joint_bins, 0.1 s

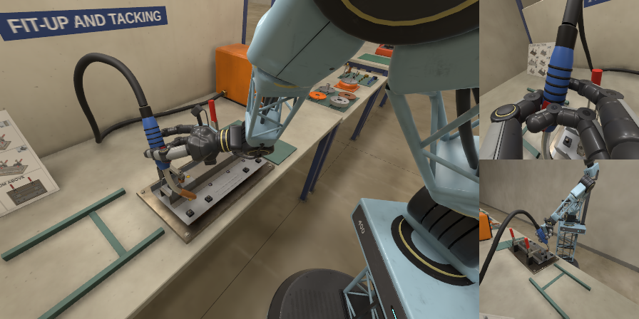R joints -24 41 -57 137 151 74 -39, 724 -189 1050, 97 -3 -26, -8 -97 -21, 0, tips 0 -37 179, 30 19 177, 0 -28 117, -30 12 175. Torso joints 477. Base. Camera 472 284 1433, 4 -77 -64, -99 -10 5

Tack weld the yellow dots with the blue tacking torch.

137 132 131 123 117 141 131 0 128 128 128 128 128 128 128 129 128 128 128 128 128 128 128 128
